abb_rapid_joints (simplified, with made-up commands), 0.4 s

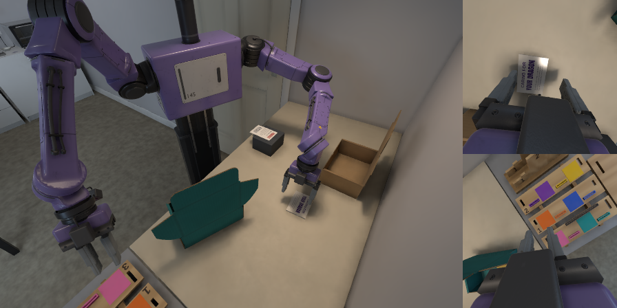R joints 148 15 -22 102 42 -25 -51, 565 -443 242, 48 0 -88, 0 -100 0, 30. L joints 69 41 94 89 -80 -80 8, 547 145 66, 8 -19 -98, -89 -45 1, 90. Torso joints 810. Base. Camera 877 -267 725, -67 32 -68, 48 88 -6
T_ROB_R: MoveAbsJ [148.1,14.5,-22.3,101.6,42.1,-25.0,-50.7], v10, fine, tool0;
T_ROB_R: g_MoveTo 29.7;
T_ROB_L: MoveAbsJ [68.6,40.6,93.6,88.7,-79.5,-80.4,7.8], v10, fine, tool0;
T_ROB_L: g_MoveTo 89.8;
Set_torso [809.7];
Set_base [0.0,0.0,0.0];

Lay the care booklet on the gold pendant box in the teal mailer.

T_ROB_R: MoveAbsJ [148.2,14.5,-22.3,101.6,42.1,-25.0,-50.6], v10, fine, tool0;
T_ROB_L: MoveAbsJ [66.4,38.7,93.5,82.5,-81.6,-76.8,4.7], v100, fine, tool0;
